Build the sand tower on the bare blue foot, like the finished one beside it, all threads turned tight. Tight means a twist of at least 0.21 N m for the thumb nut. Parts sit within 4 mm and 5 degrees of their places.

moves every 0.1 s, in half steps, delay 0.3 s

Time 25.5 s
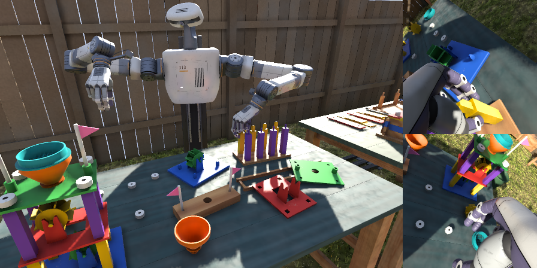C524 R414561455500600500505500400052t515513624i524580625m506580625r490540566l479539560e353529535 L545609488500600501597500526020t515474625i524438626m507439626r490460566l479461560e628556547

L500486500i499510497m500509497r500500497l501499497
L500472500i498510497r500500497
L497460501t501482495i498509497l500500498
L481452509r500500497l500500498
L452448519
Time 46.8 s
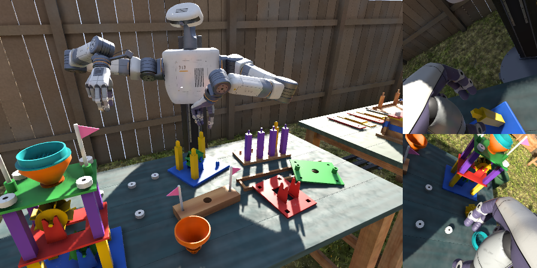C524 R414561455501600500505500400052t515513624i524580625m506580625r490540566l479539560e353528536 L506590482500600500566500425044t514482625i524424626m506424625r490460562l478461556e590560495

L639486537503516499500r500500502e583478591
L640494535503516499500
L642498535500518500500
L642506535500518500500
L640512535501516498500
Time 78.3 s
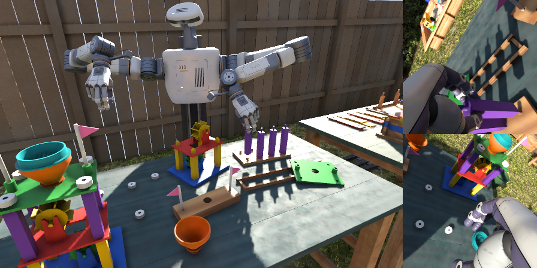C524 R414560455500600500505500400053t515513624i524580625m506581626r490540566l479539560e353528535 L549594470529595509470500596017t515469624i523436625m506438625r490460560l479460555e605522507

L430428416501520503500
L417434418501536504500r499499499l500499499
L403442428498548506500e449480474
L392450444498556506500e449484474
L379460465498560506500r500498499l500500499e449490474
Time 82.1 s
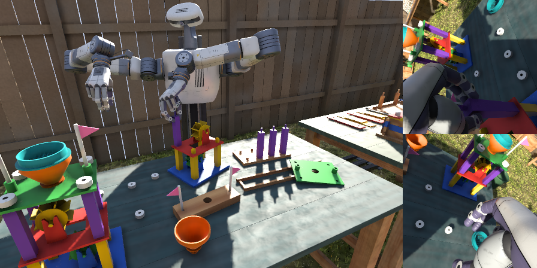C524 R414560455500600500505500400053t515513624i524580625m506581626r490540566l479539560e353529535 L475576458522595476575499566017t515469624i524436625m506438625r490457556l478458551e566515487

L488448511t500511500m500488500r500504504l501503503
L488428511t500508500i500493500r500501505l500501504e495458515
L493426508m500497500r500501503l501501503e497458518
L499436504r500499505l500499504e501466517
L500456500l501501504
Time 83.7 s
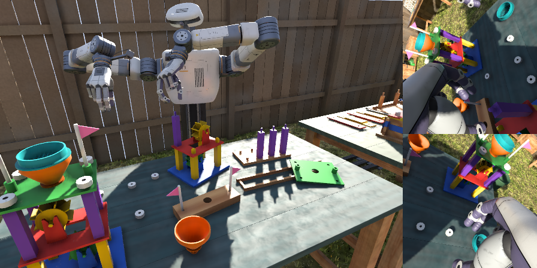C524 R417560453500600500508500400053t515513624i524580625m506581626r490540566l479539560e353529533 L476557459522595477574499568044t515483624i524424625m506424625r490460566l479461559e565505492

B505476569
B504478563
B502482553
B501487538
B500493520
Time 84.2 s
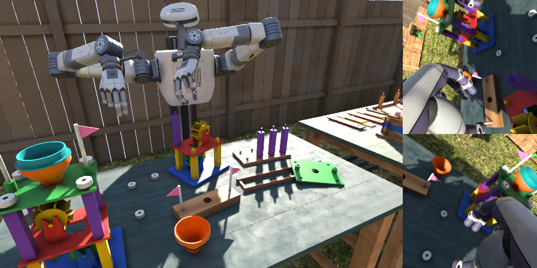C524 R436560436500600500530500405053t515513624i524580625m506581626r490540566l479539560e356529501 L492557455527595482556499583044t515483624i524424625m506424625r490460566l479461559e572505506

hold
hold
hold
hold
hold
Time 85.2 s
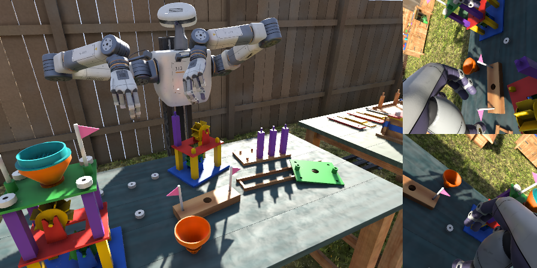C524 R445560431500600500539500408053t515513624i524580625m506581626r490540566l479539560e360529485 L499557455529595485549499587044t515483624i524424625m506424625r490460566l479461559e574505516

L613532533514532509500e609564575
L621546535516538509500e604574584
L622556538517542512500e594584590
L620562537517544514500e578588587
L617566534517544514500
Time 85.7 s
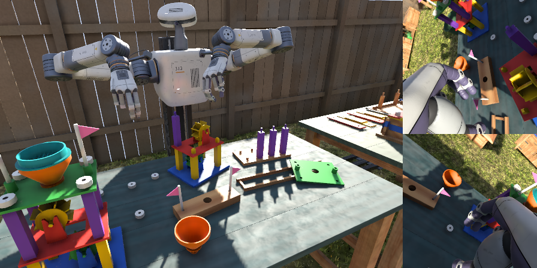C524 R445560431500600500539500408053t515513624i524580625m506581626r490540566l479539560e360529485 L519558462521597488565495576044t515483624i524424625m506424625r490460566l479461559e592513527

L615570534515544513500
L606574531511540512500
L592572528509536511500
L571564522506528508500
L554558515505520506500e508530521
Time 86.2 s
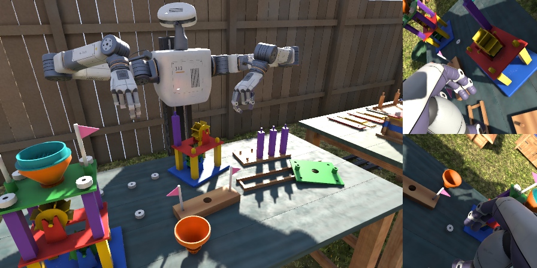C524 R445560431500600500539500408053t515513624i524580625m506581626r490540566l479539560e360529485 L547574471507600496588495547044t515483624i524424625m506424625r490460566l479461559e610533547

L533548508503514503500e503516509
L517536505501508503500
L506520502
L502508501500502500500
hold
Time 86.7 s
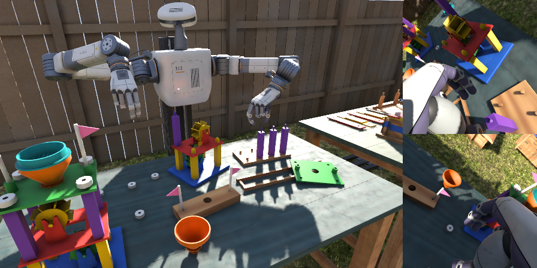C524 R445560431500600500539500408053t515513624i524580625m506581626r490540566l479539560e360529485 L561589475500600500595500530044t515483624i524424625m506424625r490460566l479461559e613544555

hold
L508500500
L518504503
L518522503502502501500
L510542503
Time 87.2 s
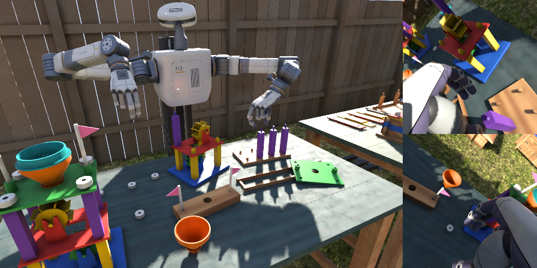C524 R445560431500600500539500408053t515513624i524580625m506581626r490540566l479539560e360529485 L561590475500600500596500528044t515483624i524424625m506424625r490460566l479461559e613544555

L502554501
L500554500
L500540500
L500526500
L500514500
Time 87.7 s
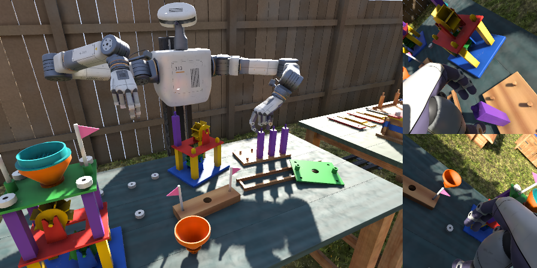C524 R445561431500600500539500408053t515513624i524580625m506581626r490540566l479539560e360529485 L564598476500600501596500528044t515483624i524424625m506424625r490460566l479461559e613547556

L500506500
hold
hold
Lt500495500i500504500m500505500
L501500498499498497500
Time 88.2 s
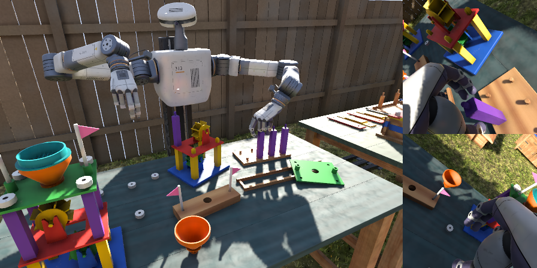C524 R445560431500600500539500408053t515513624i524580625m506581626r490540566l479539560e360529485 L564603476500600501596500527044t515483624i524424625m506424625r490460566l479461559e613550556

Lm500505500
Lt500496500i500504500m500505500
Lm500505500
Lt500496500i500504500m500505500
Lt500496500i500504500m500505500
Lt500496500m500505500
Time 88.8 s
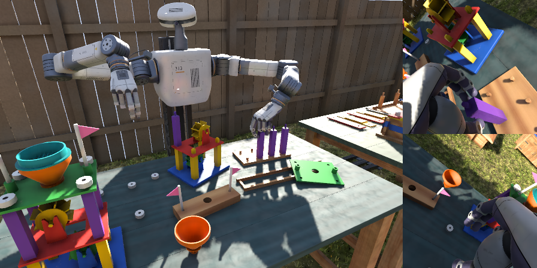C524 R445560431500600500539500408053t515513624i524580625m506581626r490540566l479539560e360529485 L564603476501600500596499528032t515477624i524430625m506431625r490460566l479461559e613550556

Lt500496500i500504500m500505500
Lt500496500i500504500m500505500
Lt500501500m501500500
Li500504501m500499500
Lt500495499i499500500m500503499
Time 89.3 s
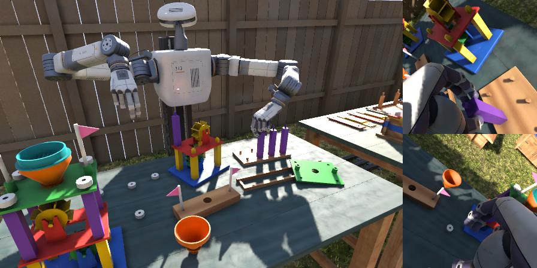C524 R445560431500600500539500408053t515513624i524580625m506581626r490540566l479539560e360529485 L564603476501600500596499528021t515472624i524435625m506438626r490460566l479461559e613550556

Lt501487497i499503499m499507498r500500498l500499499
Lt502480494i499506497m499510496r500500497l501500497
Lt501480494i499508497m499510496
Lr500500497l501500497
Lr500500497
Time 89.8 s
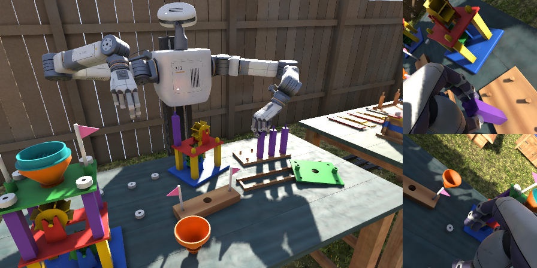C524 R445560431500600500539500408053t515513624i524580625m506581626r490540566l479539560e360529485 L564603476501600500596499528018t515471624i523437625m506439626r490460565l479461559e613550556

Ll500500498
Lr500500497l500500498
L500498500
L500490500m500510495r500499497l500499498
L500480500e501486498
L500466500
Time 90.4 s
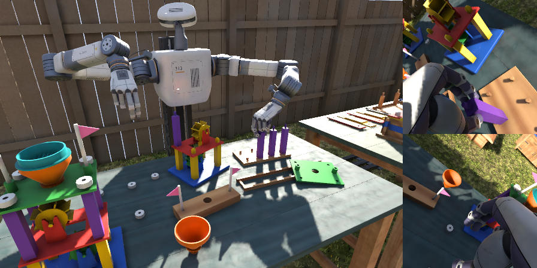C524 R445560431500600500539500408053t515513624i524580625m506581626r490540566l479539560e360529485 L564603476501600500596499528017t515470624i524437625m505439626r490460560l479461554e613550556

L495456496m500510496r499499498l500499499
L479440485
L457428470502496501500
L429420453500488500500r500498499l500499499e479462439
L406420444500482500500e473454431
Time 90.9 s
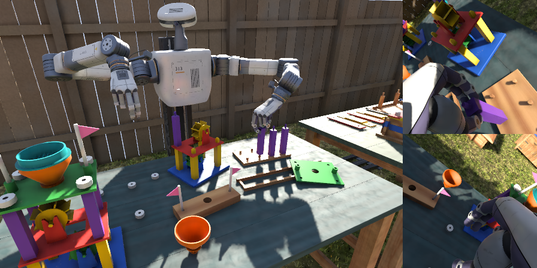C524 R445560431500600500539500408053t515513624i524580625m506581626r490540566l479539560e360529485 L564597476501600500596499528017t515470624i523437625m506439625r490459557l479460552e613547556

L392426437500476500500e463450422
L384432435500472500500
L382440436500472500500
L377444437497472501500
L374450440497470501500e431446420
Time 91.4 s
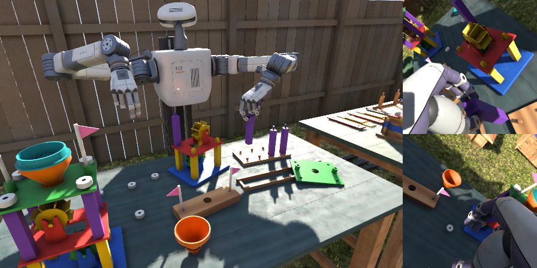C524 R445561431500600500539500408053t515513624i524580625m506581626r490540566l479539560e360529485 L547579465501600500592499538017t515470624i524437625m506439626r490457556l478458551e608538542

L372456441497472501500e421440423
L376466447498474499500
L383478451500478500500
L400494459499484502500
L418508468497490501500e436486457
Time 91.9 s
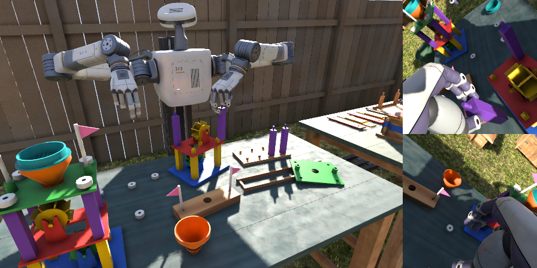C524 R445560431500600500539500408053t515513624i524580625m506581626r490540566l479539560e360529485 L517566449501600500581499559017t515470624i524437625m506439626r490457556l478458551e592526522

L448520480
L472524489
L490520497
Lt500482495
hold
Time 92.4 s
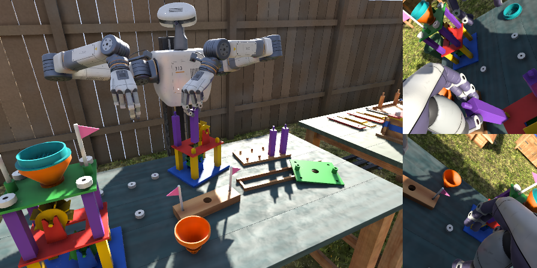C524 R445560431500600500539500408053t515513624i524580625m506581626r490540566l479539560e360528485 L494565440501600500573500569017t515470624i524437625m506439626r490457556l478458551e574520509

hold
hold
L500500500501504498500
L500502500501510498500
L498502499499514497500
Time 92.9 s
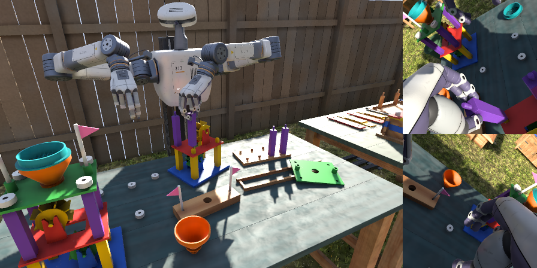C524 R445560431500600500539500408053t515513624i524580625m506581626r490540566l479539560e360529485 L492567439500600499573500569017t515470624i524438625m506439626r490457556l478458551e574521508

L498504499499512497500
L500514500
L500528500501504498500
L500534500
L500528500
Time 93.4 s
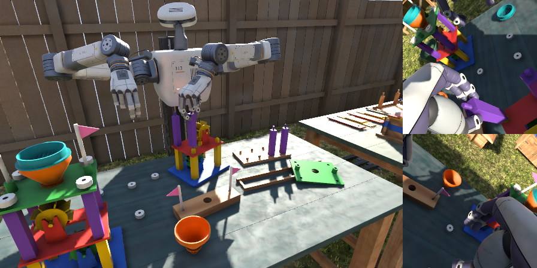C524 R445560431500600500539500408053t515513624i524580625m506581626r490540566l479539560e360529485 L492568439502600499578499563017t515470624i524438625m506439626r490457556l478458551e573523507

L500520500
L500514500
L500510500
L500506500
hold
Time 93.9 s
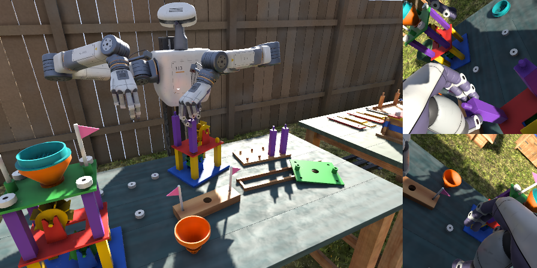C524 R445561431500600500539500408053t515513624i524580625m506581626r490540566l479539560e360529485 L492574439503600499579498562017t515470624i524438625m506439626r490457556l478458551e573526507

L500502500
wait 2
L500500500t500491498i500504499m500506498
Lt501500500i500500501m500501500
L500496500t500502500i500498500m500498500e497490501
L500490500t500504500i500496500m500496500
L500470500t500509499i500489499m500487499r500501502l500501501
L501448503500498500500t500511499i500488500m500486499r500503503l501503503
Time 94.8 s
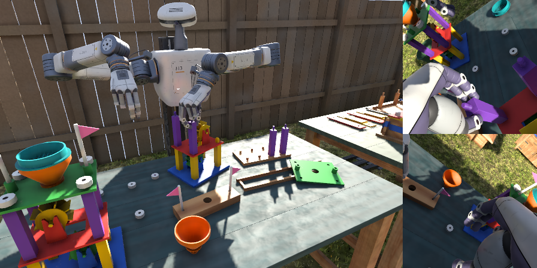C524 R445560431500600500539500408053t515513624i524580625m506581626r490540566l479539560e360529485 L492575439503600499579498562019t515471625i524437625m507439626r490457556l478458551e574527506

L517432512500494500500t500507500i500492501m500490500r500501505l501502505
L538428524500488500500i500497500m500497500r500501503
L574446539499476502500r500500502l500500502e562460557
L603472553499464502500r500499504l500500502e584462580
L620498560499454502500r500500504e592472595
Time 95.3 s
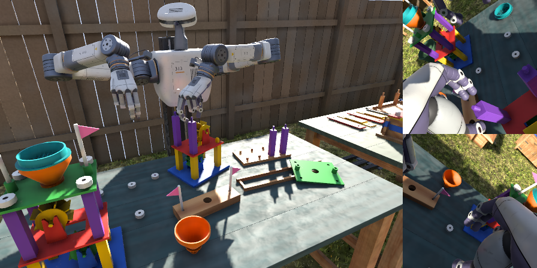C524 R445560431500600500539500408053t515513624i524580625m506581626r490540566l479539560e360529485 L493567440503600499578498563043t515482624i524425625m507424625r490459559l479461554e574522508

L623510563500448500500r500500503e586482600
L622518561502446501500l501500502e576490599
L620524558502444501500r500501501e568496598
L619530556501442503500e558506596
L619534554500442500500r500501501l500500501e553514594
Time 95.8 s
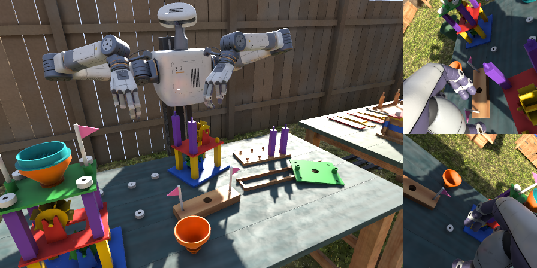C524 R445561431500600500539500408053t515513624i524580625m506581626r490540566l479539560e360529485 L517561452502600499555500584044t515483625i524424625m507424625r490459564l478461557e592514527

L619538554500444500500r500500501e546522589
L618542551500446500500e542528588
L616548551502450501500e537536585
L613552547502458501500e531542583
L604556543502470501500e526544579
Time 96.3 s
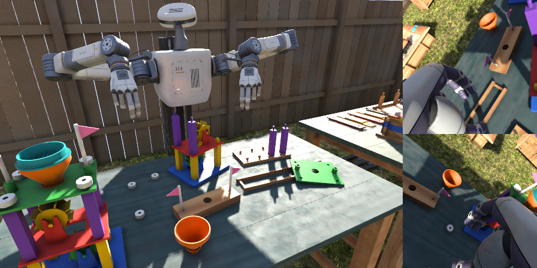C524 R445560431500600500539500408053t515513624i524580625m506581626r490540566l479539560e360529485 L546568466501600499510501600044t515483625i524424625m507424625r490460566l479461559e607516551

L593556537500482500500
L572554531501492498500
L556552523
L534544513
L517536505500500500500
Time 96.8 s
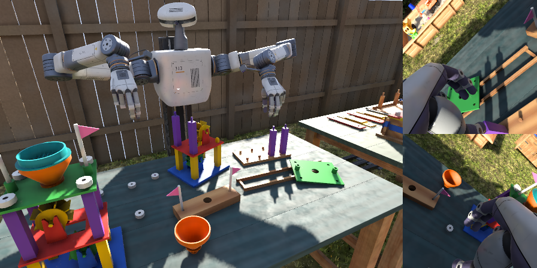C524 R445560431500600500539500408053t515513624i524580625m506581626r490540566l479539560e360529485 L572580478499600500478500598044t515483625i524424625m507424625r490460566l479461559e614526571

L506520502
hold
L500500500
hold
hold
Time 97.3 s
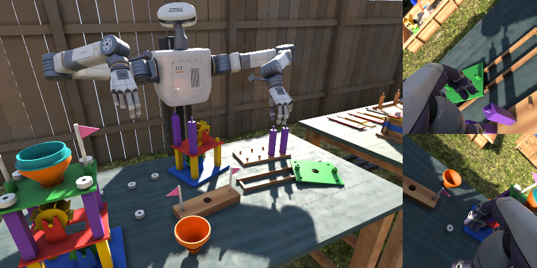C524 R445561431500600500539500408053t515513624i524580625m506581626r490540566l479539560e360529485 L581590481500600500477500597044t515483625i524424625m507424625r490460566l479461559e615532578

L492500498500494500500
L485502495500490500500
L484520497500492500500
L492540498500496500500
L498554499e500508487
L500554500
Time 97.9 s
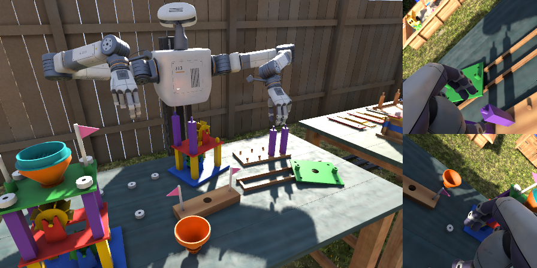C524 R445560431500600500539500408053t515513624i524580625m506581626r490540566l479539560e360529485 L579591480500600500473500596044t515483625i524424625m507424625r490460566l479461559e615532576

L500542500
L500528500
hold
hold
L500500500
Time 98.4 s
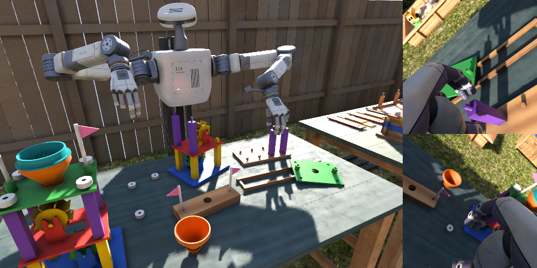C524 R445560431500600500539500408053t515513624i524580625m506581626r490540566l479539560e360529485 L578602480500600500472500596044t515483625i524424625m507424625r490460566l479461559e615534573

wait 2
Lt500494500i500504501m500505500
L500502500
Li500504500m500505500
Lt500495500i500506500m500505500
Lt500496500i500506500m500505500
Lt500495500i500506500m500505500
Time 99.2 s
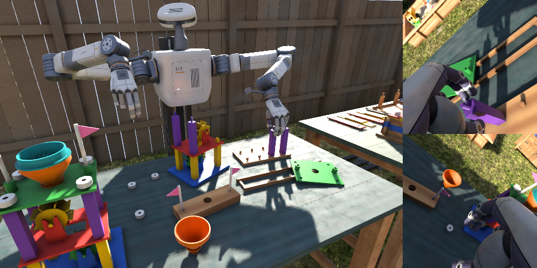C524 R445560431500600500539500408053t515513624i524580625m506581626r490540566l479539560e360529485 L578603480500600500472500596035t515478625i524428626m507428625r490460566l479461559e615535573

Lt500495500i500506500m500505500
Lt500495500i500506500m500505500
Lt500495500i500506500m500505500
Lt500498499i500502499m500501499
Lt501491497i499504498m499503498r500500499l500500499
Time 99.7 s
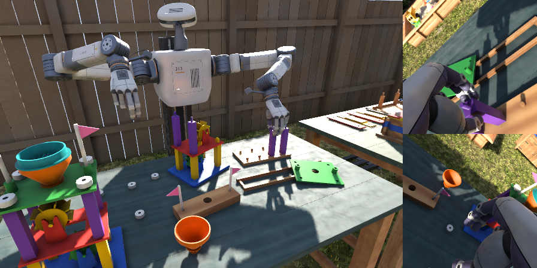C524 R445560431500600500539500408053t515513624i524580625m506581626r490540566l479539560e360529485 L578603480500600500472500596021t515472625i524436626m507436625r490460566l479461559e615535573

Lt502483495i498507497m499506497r500500497l501500497
Lt502480494i498509497m499508497
L500494500i499510497r500500497
L500486500m500508497r500500497l501500498
L500472500l501500498
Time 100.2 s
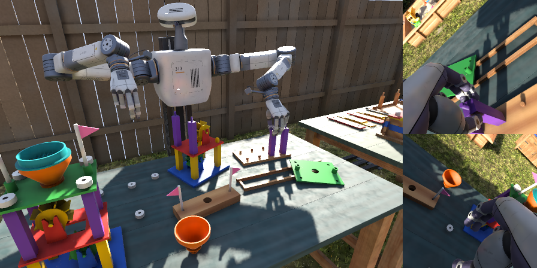C524 R445560431500600500539500408053t515513624i524580625m506581626r490540566l479539560e360529485 L578603480500600500472500596018t515470624i524438625m506437625r490460564l479461558e615535573

L499462502i498510497r500500497l500500498
L486448506500496500500r500500497l500500498
L462434513500492500500
L432426523500488500500r500499497l500499498
L406422527500484500500e486446452
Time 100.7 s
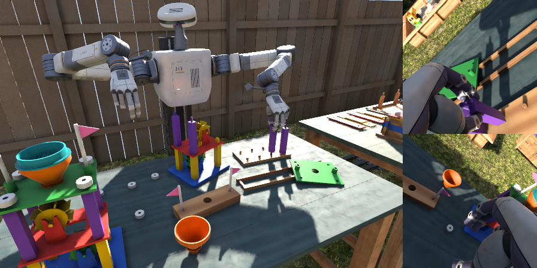C524 R445560431500600500539500408053t515513624i524580625m506581626r490540566l479539560e360529485 L578598481500600500472500596017t515470624i524438625m506437625r490460560l479461554e615534574

L385424527502480501500e475432419
L374428522502478501500e458416393
L368436514502476501500r499499499l500499499e438412374
L362440506500474500500e413406362
L360446499501474498500e390408361
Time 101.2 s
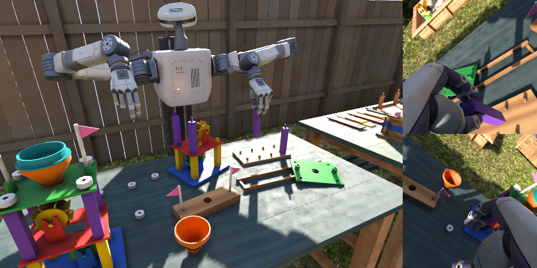C524 R445560431500600500539500408053t515513624i524580625m506581626r490540566l479539560e360529485 L558580486500600500460500592017t515470624i524438625m506438625r491459557l479460552e613524566

L359452490502476501500r500498499l500499499e373420371
L361460482502478501500e366434385
L369472476502480501500e366452404
L385486473500482500500
L404500470499486502500
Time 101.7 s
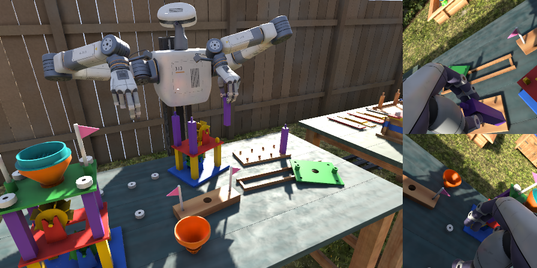C524 R445560431500600500539500408053t515513624i524580625m506581626r490540566l479539560e360529485 L525566486500600500442500581017t515470624i524438625m506438625r490457556l478458551e591502534

L432514475499490502500
L459524483
L482524490500498500500
hold
hold
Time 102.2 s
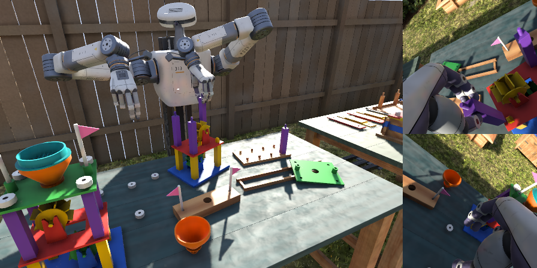C524 R445561431500600500539500408053t515513624i524580625m506581626r490540566l479539560e360529485 L501565480500600500432500573017t515470624i524438625m506438625r490457556l478458550e564496515

hold
L499500502497500501500
L497504501
L498516499
L500528500
L500532500
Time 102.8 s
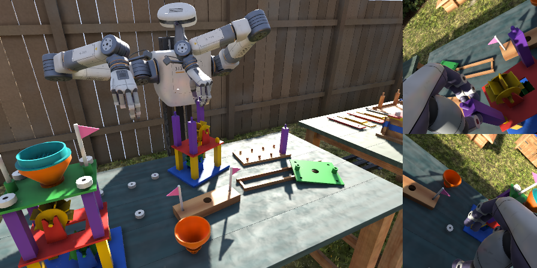C524 R445560431500600500539500408053t515513624i524580625m506581626r490540566l479539560e360529485 L499568479500600500432500573017t515470624i524438625m506438625r490457556l478458550e561497513

L500528500
L500520500
L500514500
L500510500
L500506500
